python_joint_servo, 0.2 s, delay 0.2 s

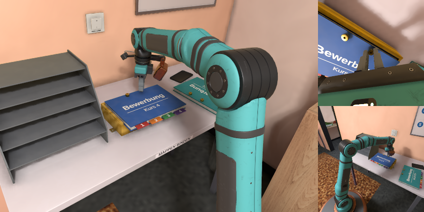R joints 21 15 90 0 75 120, 755 -261 100, 0 0 -100, 63 -78 0, 15. Base. Camera 60 382 641, 56 -62 -56, -70 -70 8
arm.servo_j([0.359, 0.259, 1.568, -0.002, 1.310, 2.103])
arm.gripper.move(0.015)
base.move(0.000, 0.000, 0.000)

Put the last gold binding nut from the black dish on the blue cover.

arm.servo_j([0.360, 0.260, 1.569, -0.001, 1.311, 2.900])
arm.gripper.move(0.030)
